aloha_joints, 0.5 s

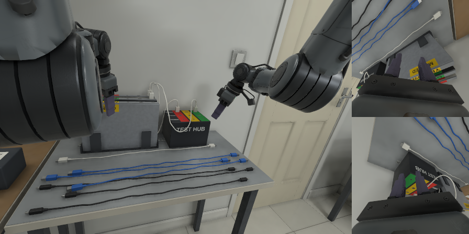R joints 7 -13 32 91 -50 -81 -27, 485 -251 169, 28 26 -93, -71 70 -2, 29. L joints -5 -4 5 108 -27 -88 -23, 446 212 209, 25 -6 -97, 69 71 14, 46. Torso joints 641. Base. Camera -144 156 405, 89 -30 -35, -29 -95 10
[-0.089, -0.072, 0.083, 1.881, -0.471, -1.532, -0.407, 0.48, 0.129, -0.223, 0.561, 1.585, -0.881, -1.419, -0.474, 0.31, 0.641, 0.000, 0.000, 0.000]

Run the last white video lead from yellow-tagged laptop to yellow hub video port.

[-0.001, 0.019, 0.268, 1.569, -0.656, -1.437, -0.736, 0.48, 0.241, -0.091, 0.675, 1.227, -1.095, -1.357, -0.716, 0.31, 0.640, 0.000, 0.000, 0.000]
